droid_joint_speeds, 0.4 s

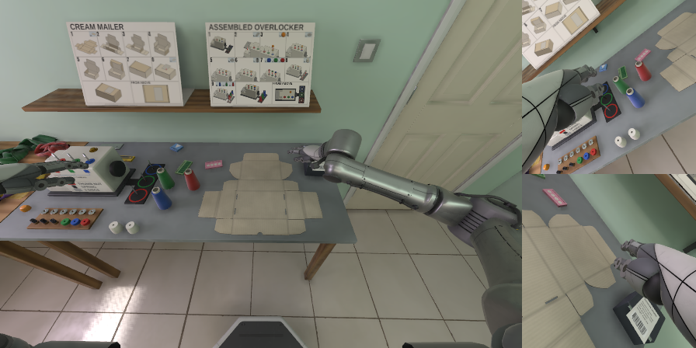R joints 44 52 -52 117 39 -67 43, 646 -172 932, 4 -2 -100, 90 44 3, 39, tips 30 105 101, 29 155 105, 5 166 110, -19 156 105. L joints 25 147 -67 139 -17 3 133, 364 457 1104, 0 0 -100, -100 0 0, 39, tips 30 -105 101, 29 -155 104, 5 -166 110, -19 -156 105. Torso joints 747. Base. Head 0 46. Camera 135 1 1447, 69 0 -72, 0 -100 0

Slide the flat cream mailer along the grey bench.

[-0.08, 0.01, 0.02, -0.02, 0.23, -0.26, 0.12, 0.62, 0.000, 0.000, 0.000, 0.000, 0.000, 0.000, 0.000, 0.000, 0.000, 0.000, 0.000, 0.000, 0.00, 0.00, 0.00, 0.00, 0.00, 0.00, 0.00, 0.62, 0.000, 0.000, 0.000, 0.000, 0.000, 0.000, 0.000, 0.000, 0.000, 0.000, 0.000, 0.000, 0.001, 0.000, 0.000, 0.000, 0.00, 0.00]
